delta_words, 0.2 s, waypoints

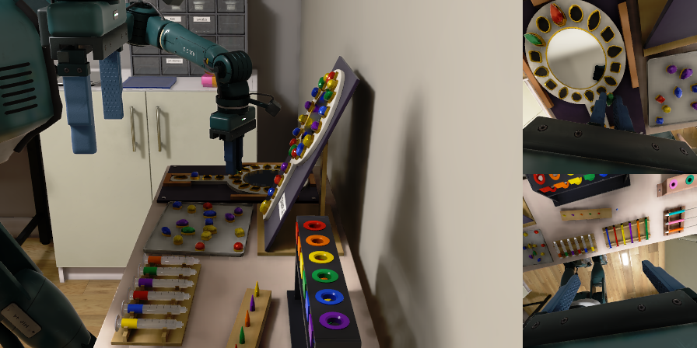R -162 169 591, 0 100 0, 1 0 -100, 110. L -55 433 1190, 0 100 0, -46 0 -89, 14. Base. Camera 1290, 0 35 94, 100 -1 0

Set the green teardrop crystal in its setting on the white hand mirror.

R right 0 L right 1 down 4 away 24 ccw 15 close 14 B500500500
